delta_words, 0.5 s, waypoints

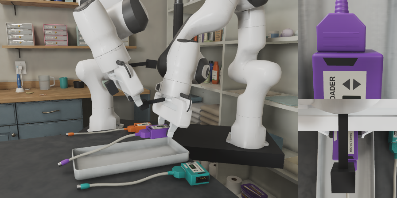R -43 134 689, 42 89 16, 35 0 -94, 54. L 52 239 729, -23 97 -9, -35 0 94, 50. Camera 322, 0 19 98, 100 0 0

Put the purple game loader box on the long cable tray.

R left 15 up 32 near 6 tipaway 0 L right 1 down 60 away 1 tipaway 0 close 10
